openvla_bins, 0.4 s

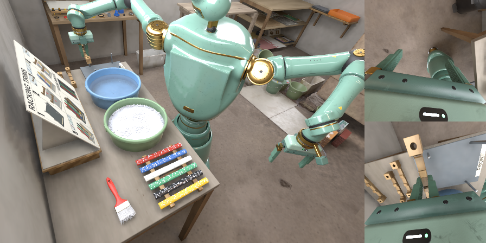R -555 -384 1133, -14 70 70, 84 -30 46, 15. L 401 153 762, -15 70 70, -98 -19 -3, 110. Base. Camera 1520, 15 -69 -70

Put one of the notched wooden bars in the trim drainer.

147 144 130 128 128 128 0 128 128 128 128 128 128 255 128 128 128
